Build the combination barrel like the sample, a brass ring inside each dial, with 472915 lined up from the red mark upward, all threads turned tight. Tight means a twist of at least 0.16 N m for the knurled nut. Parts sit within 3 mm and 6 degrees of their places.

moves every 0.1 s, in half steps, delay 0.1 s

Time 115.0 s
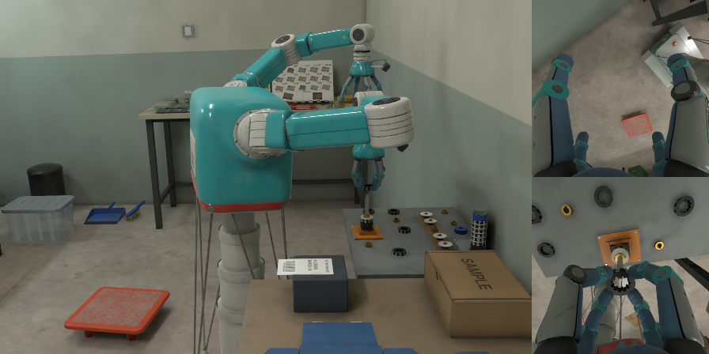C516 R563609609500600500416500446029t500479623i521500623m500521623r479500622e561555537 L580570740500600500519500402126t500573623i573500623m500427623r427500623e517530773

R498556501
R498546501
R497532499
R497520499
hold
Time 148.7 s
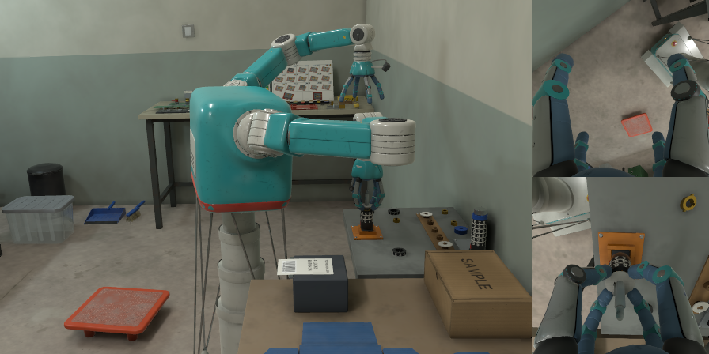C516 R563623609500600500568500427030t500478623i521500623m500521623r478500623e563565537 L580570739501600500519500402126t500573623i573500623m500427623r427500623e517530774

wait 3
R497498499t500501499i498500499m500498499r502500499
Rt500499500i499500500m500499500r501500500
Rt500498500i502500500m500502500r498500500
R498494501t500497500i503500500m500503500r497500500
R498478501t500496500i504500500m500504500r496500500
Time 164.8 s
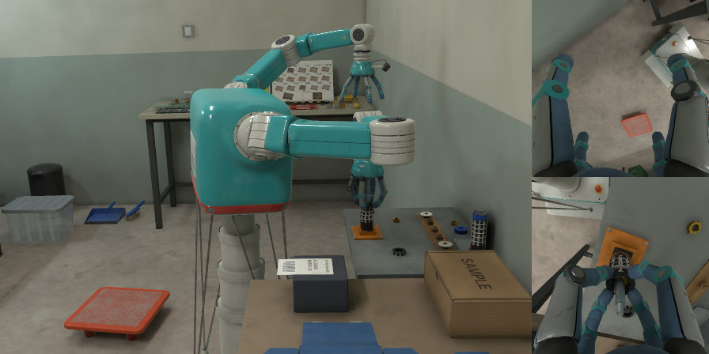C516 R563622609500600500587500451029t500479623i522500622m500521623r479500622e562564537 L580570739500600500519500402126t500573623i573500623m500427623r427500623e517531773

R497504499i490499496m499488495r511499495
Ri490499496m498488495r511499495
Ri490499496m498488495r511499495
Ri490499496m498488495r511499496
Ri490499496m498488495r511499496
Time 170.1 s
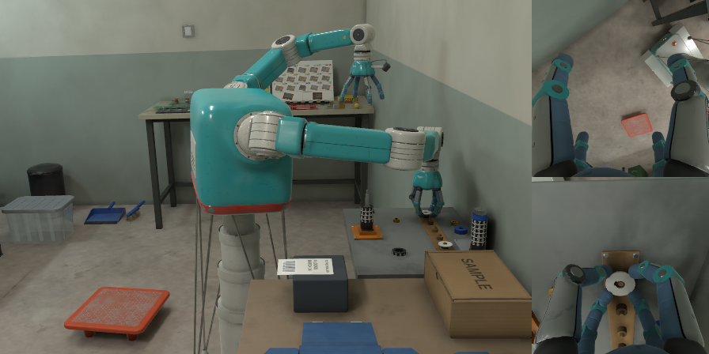C516 R610639634500600500565500424031t500478623i522500623m500522623r479500622e576576570 L580570739500600500519500402126t500573623i573500623m500427623r427500623e517531773

R465424484500490500500i495500498
R444420473500486500500r505500498
R425424464500482500500
R416430459500480500500
R411440457501478502500
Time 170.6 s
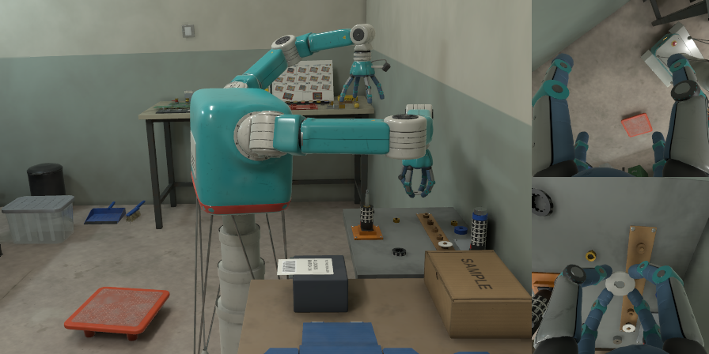C516 R601622629500600500571500429030t500478623i522500623m500522623r479500623e574566560 L580570739500600500519500402126t500573623i573500623m500427623r427500623e517531773

R408446455501478502500
R406454454499480503500
R403464453499482503500e464468443
R408480455501484502500
R424494462500488500500
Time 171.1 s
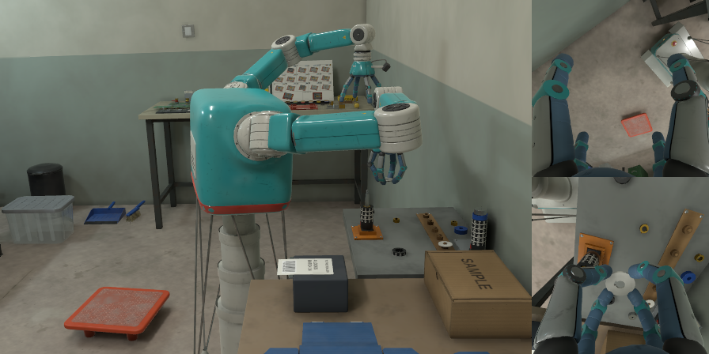C516 R575607616500600500584500446030t500478623i522500623m500522623r479500623e566557544 L580570739500600500519500402126t500573623i573500623m500427623r427500623e517531773

R446504474
R471508486501498502500
R487506495
hold
R498498501498500501500
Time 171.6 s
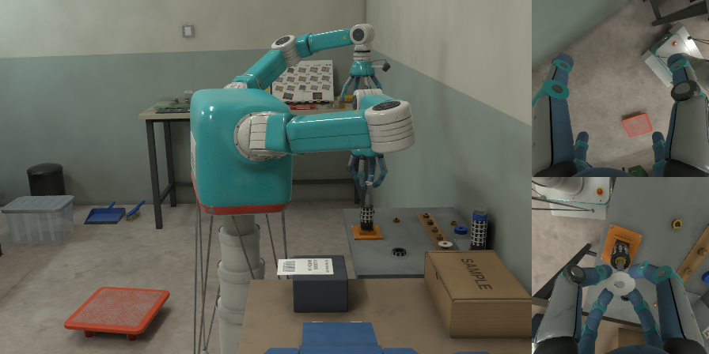C516 R563608609500600501587500451030t500478623i522500623m500522623r479500623e561556536 L580570739500600500519500402126t500573623i573500623m500427623r427500623e517531773

hold
hold
R499506498500498500500
R499514498500496500500
R500520500
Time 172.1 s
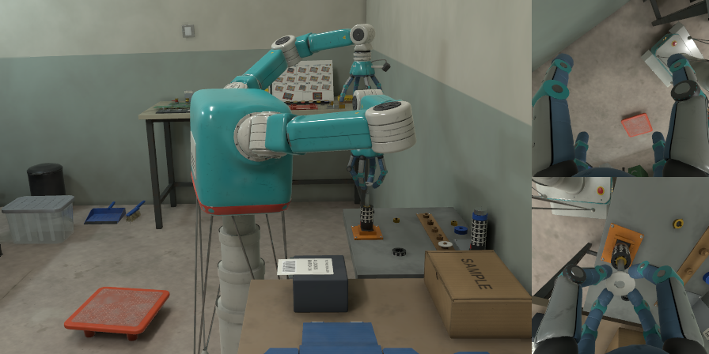C516 R562609609500600500587500451030t500478623i522500623m500522623r479500623e562557537 L580570739500600500519500402126t500573623i573500623m500427623r427500623e517531773

R498522501
R497522499
R497520499i494499498m500496499
R498518501
R498518501
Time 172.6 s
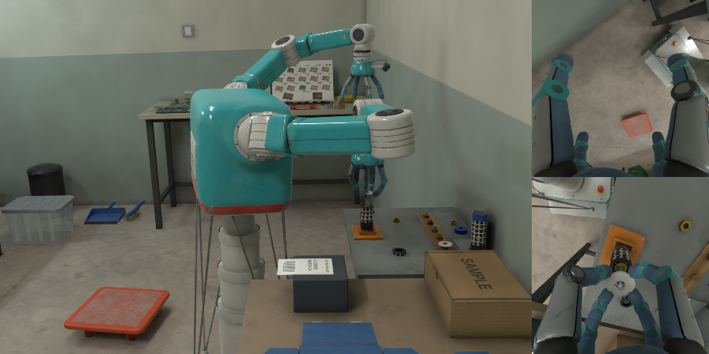C516 R563615609500600500588500452030t500478623i522500623m500522623r479500623e562560537 L580570739500600500519500402126t500573623i573500623m500427623r427500623e517531773

R498520501
R497522499
R497522499
R497518499
R498510501
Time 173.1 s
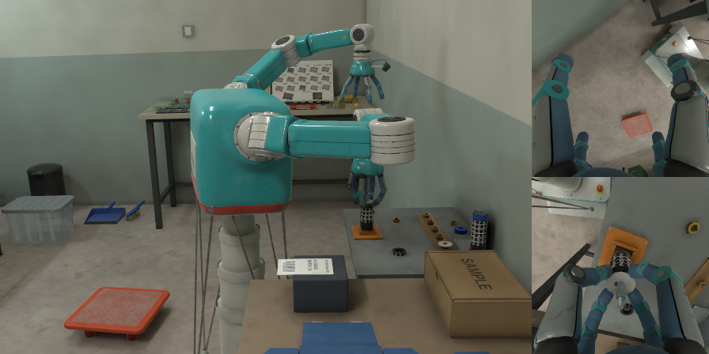C516 R563620609500600500588500452030t500478623i522500623m500522623r479500623e562564537 L580570739500600500519500402126t500573623i573500623m500427623r427500623e517531773

hold
hold
hold
Rt500502499i497500499m500497499r502500499
R498500501t500499500i499500500m500499500r501500500
R498498501t500498500i502500500m500502500r499500500
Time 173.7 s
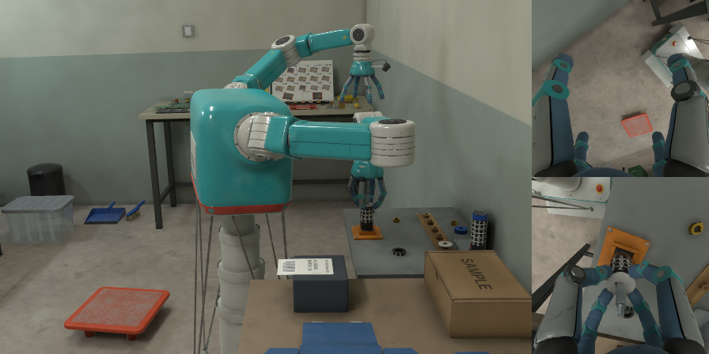C516 R563622609500600500588500452030t500478623i522500623m500522623r478500623e563565537 L580570739500600500519500402126t500573623i573500623m500427623r427500623e517531773

R497494499t500497500i503500500m500503500r497500500
R499480498t500496500i504500500m500504500r496500500
R500462500i504500500
R501438502500496500500m500503500r497500500
R507424508500490500500t500499500e500456506
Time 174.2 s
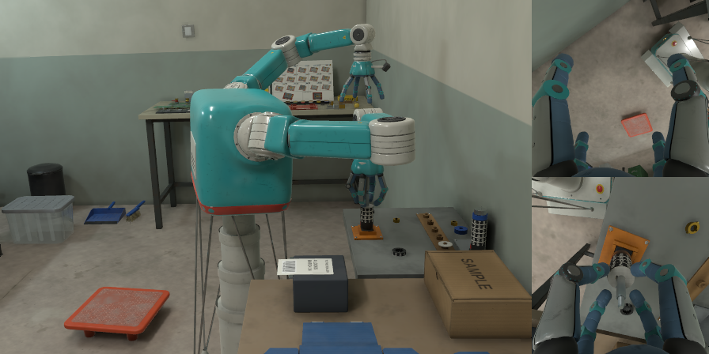C516 R563620609500600500588500452038t500474623i525500623m500526623r475500623e562563537 L580570739500600500519500402126t500573623i573500623m500427623r427500623e517531773

R529444523500476500500t500499500
R551478540500462500500r499500500
R570512555500446500500
R580536564500432500500
R574560560500426500500
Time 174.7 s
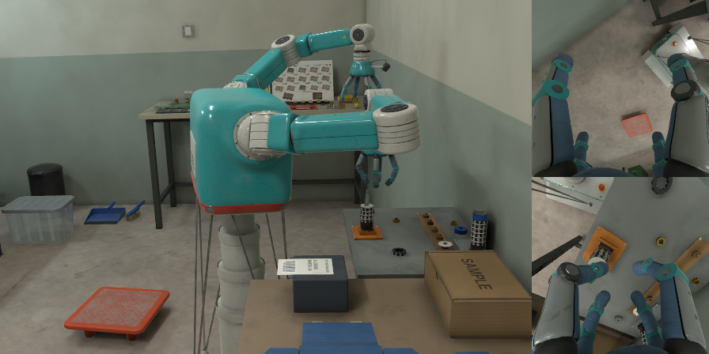C516 R570609615500600500596500472042t500472623i527500623m500528623r473500623e567560545 L580570739500600500519500402126t500573623i573500623m500427623r427500623e517531773

R562576550501428497500
R542584535501440497500
R524580521501454497500
R510560509500472500500
R501536502500488500500
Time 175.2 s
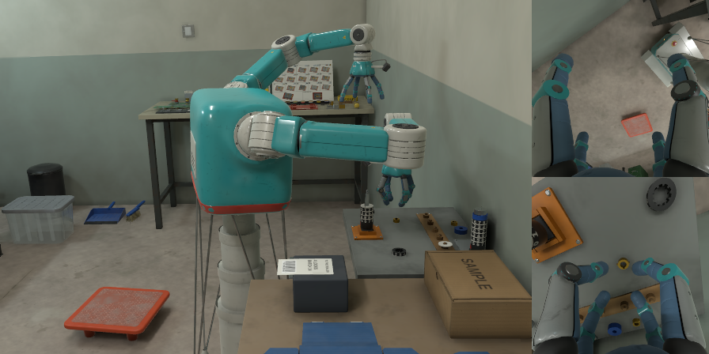C516 R587629629500600500594500535042t500472623i527500623m500528623r473500623e574573558 L580570739500600500519500402126t500573623i573500623m500427623r427500623e517531773

R498516501
hold
hold
hold
R499512498t500505500i495500500m500494500r505500500
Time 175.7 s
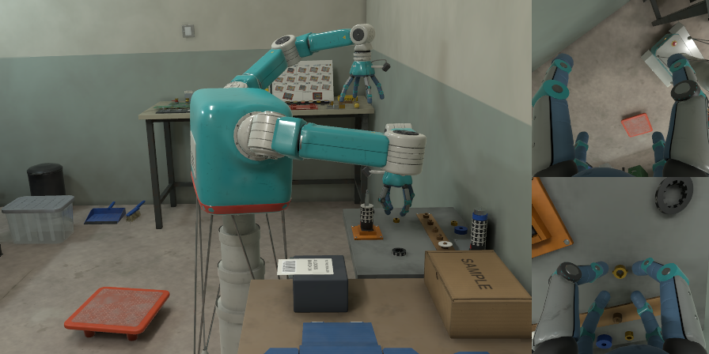C516 R587635630500600500592500540042t500472623i527500623m500528623r473500623e574576559 L580570739500600500519500402126t500573623i573500623m500427623r427500623e517531773

R498526496
R497528497t500505500i495500500m500494500r505500500
R498520501t500504500i495500500m500495500r505500500
R498510501t500503499i495500498m500494498r505500498
R500504500t500502500i498500500m500498500r502500500
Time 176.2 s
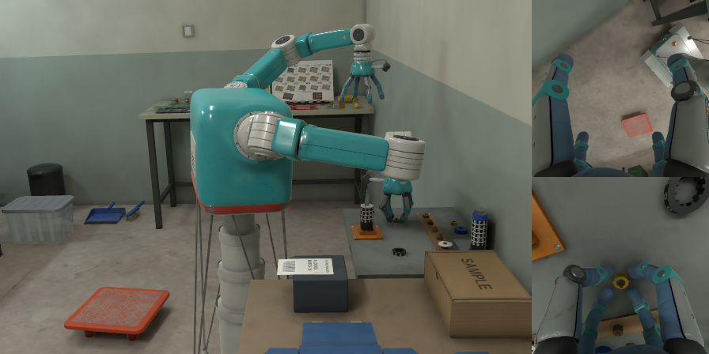C516 R588640630500600500592500540030t500478623i522500623m500522623r478500623e573579559 L580570739500600500519500402126t500573623i573500623m500427623r427500623e517531773

R499500498t500503499i496500498m500495498r504500498
Rt500500501i500500501m500501501r500500501
Rt500502499i496500499m500496499r503500499
Rt500499501i501500501m500502501r499500501
Rt500503501i498500501m500498501r502500501
Rt500503501i497500501m500497501r503500501
Rt500505500i496500500m500496500r504500500
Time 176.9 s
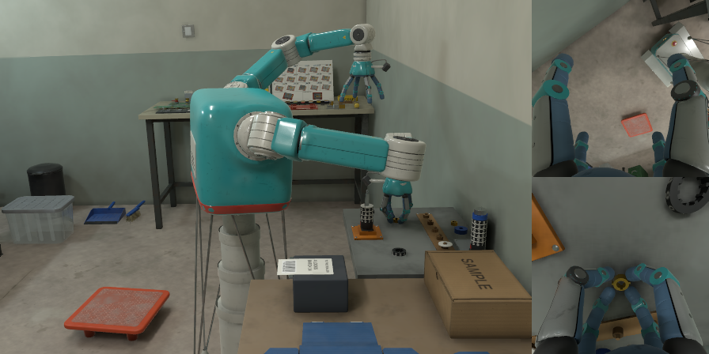C516 R588641630500600500592500540022t500481623i518500623m500517623r482500623e573579559 L580570739500600500519500402126t500573623i573500623m500427623r427500623e517531773

Rt500502499i499500499m500499499r501500499
Rt500505498i494500497m500493497r506500497
Rt500508496i489500495m500489495r511500495
R498496501t500509496i487500494m500487494r513500494
R498484501r511500495
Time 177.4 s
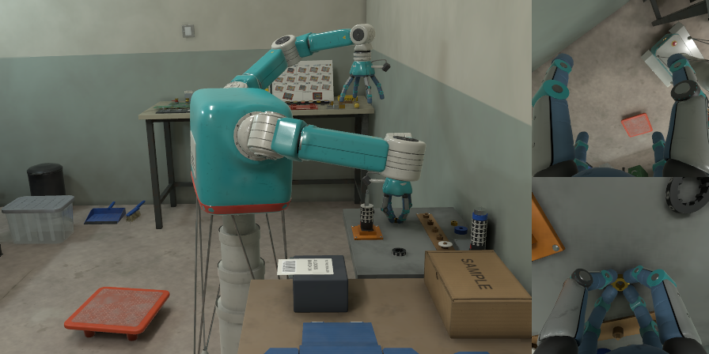C516 R588641630500600500592500540014t500486623i514500622m500513622r486500622e573579559 L580570739500600500519500402126t500573623i573500623m500427623r427500623e517531773

R498468501502506499500
R497450497502532499500
R493438494500562500500e501466491
R487434490500586500500e499460487
R483436490499600498500e497468486
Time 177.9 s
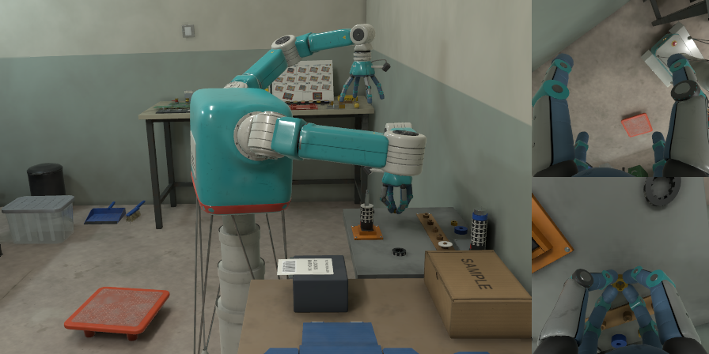C516 R587632629500600500598500518013t500487622i513500622m500513622r487500622e573574558 L580570739500600500519500402126t500573623i573500623m500427623r427500623e517531773

R479440487500606500500e495472487
R479446485500606500500
R477450481500606500500
R475452482500606500500
R475454480500608500500
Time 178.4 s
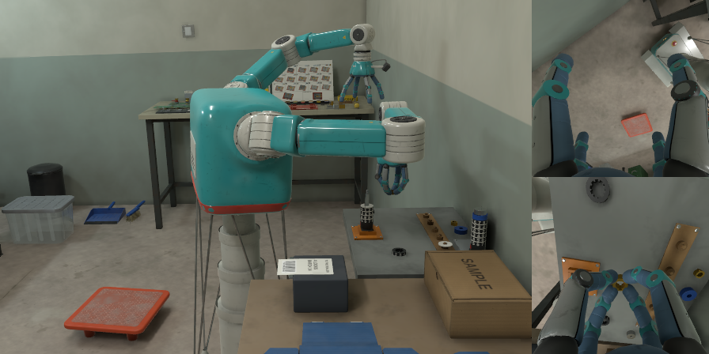C516 R582617625500600500572500431013t500487622i513500622m500513622r487500622e572566553 L580570739500600500519500402126t500573623i573500623m500427623r427500623e517531773

R472458479500608500500
R466464475500608500500
R460468471500606500500e480468472
R455478464500606500500
R450486462500606500500
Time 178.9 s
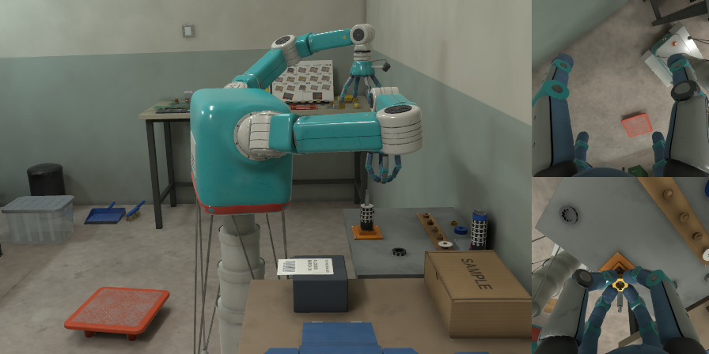C516 R574608619500600501483501402013t500487622i513500622m500513622r487500622e568559547 L580570739500600500519500402126t500573623i573500623m500427623r427500623e517531773

R451494464500594500500
R454502467500576500500
R469508476500544500500
R482508488501518502500
R493504494499504503500
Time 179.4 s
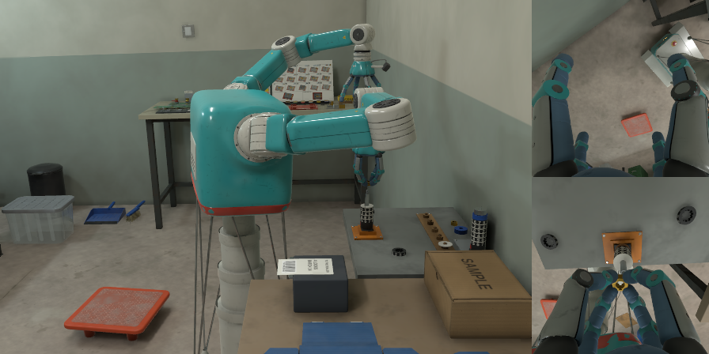C516 R563607610501600501421501439013t500487622i513500622m500513622r487500622e561555537 L580570739500600500519500402126t500573623i573500623m500427623r427500623e517531773

hold
R498498501r512500494
hold
hold
R499502498499496498500
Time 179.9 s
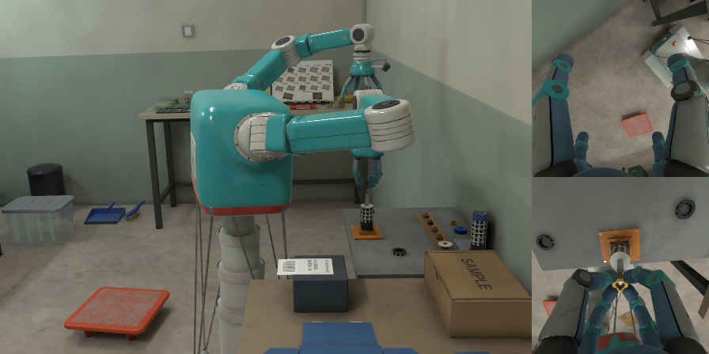C516 R562608609500600500420500440013t500487622i513500622m500513622r487500622e561556537 L580570739500600500519500402126t500573623i573500623m500427623r427500623e517531773

R499508498499492498500
R500514500500492500500
R500516500
R498518501
R497518499
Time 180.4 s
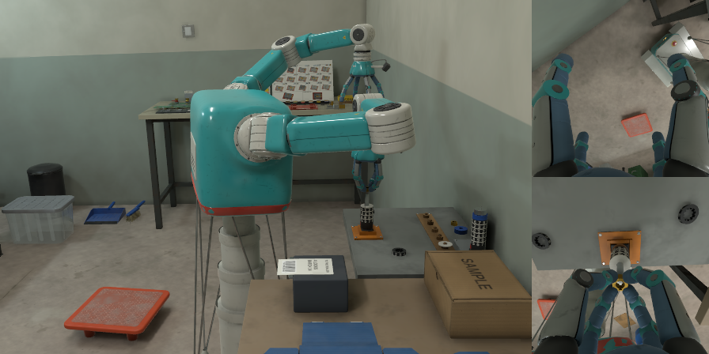C516 R563611609500600500423500437013t500487622i513500622m500513622r487500622e561557537 L580570739500600500519500402126t500573623i573500623m500427623r427500623e517531773

R497516499
R497516499
R498520501
R498522501
R497520499
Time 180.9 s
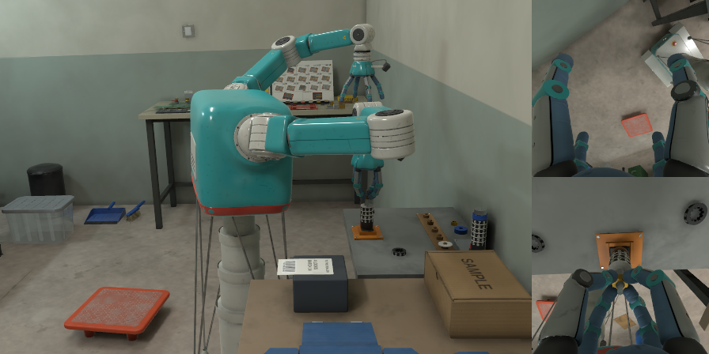C516 R563617609500600500423500437013t500487622i513500622m500513622r487500622e562561537 L580570739500600500519500402126t500573623i573500623m500427623r427500623e517531773

R497518499
hold
hold
hold
R500498500t500504498i494500497m500495497r506500497
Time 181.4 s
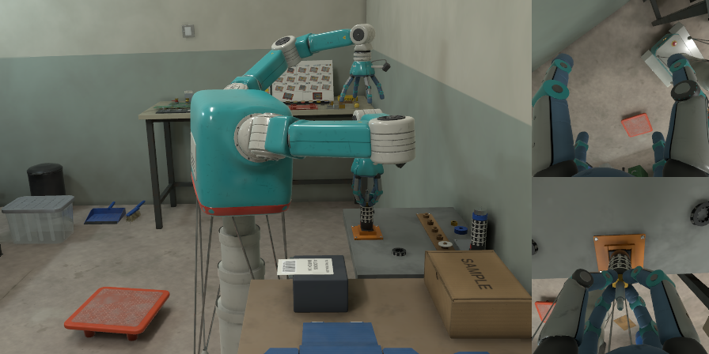C516 R563621609500600500423500437013t500487622i513500622m500513622r487500622e562563537 L580570739500600500519500402126t500573623i573500623m500427623r427500623e517531773

R500500500502498499500t500500499i499500500m500499500r501500500
Rt500498500i501500500m500501500r499500500
R497494499500500500500t500497500i503500500m500503500r497500500
R497480499t500496500i504500500m500504500r496500500
R499462498t500492500i509500500m500509500r491500500
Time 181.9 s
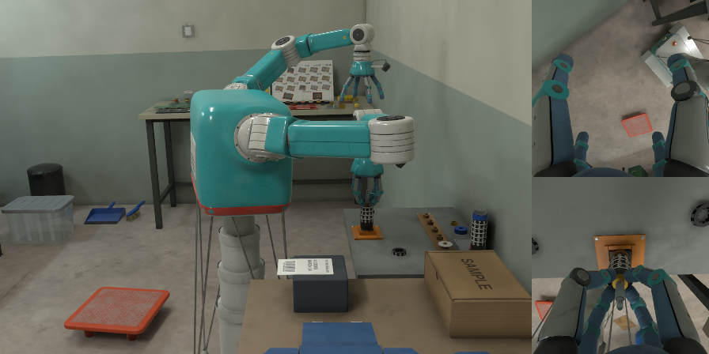C516 R563620609500600500423500436018t500484623i516500622m500515623r484500622e562563537 L580570739500600500519500402126t500573623i573500623m500427623r427500623e517531773

R500442496t500487501i514500501m500514501r486500501e491460493
R505434485t500489501
R517456456t500493500m500508500
R526494427i504500500m500504500r496500500
R535524406
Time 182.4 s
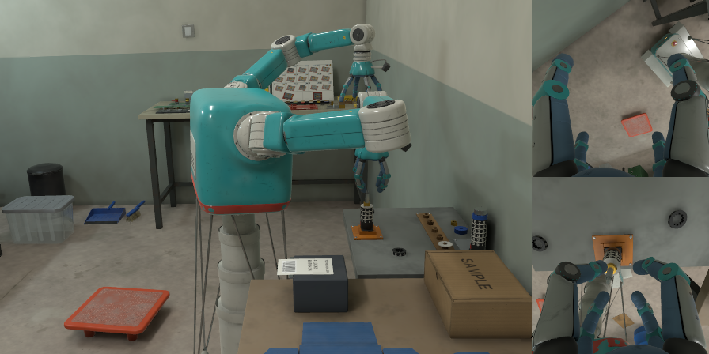C516 R565609603500600500423500436045t500470623i529500623m500529623r471500623e558555532 L580570740500600500519500402126t500573623i573500623m500427623r427500623e517531773

R539542400t500499500
R536558403
R532568414
R523576434
R515576457
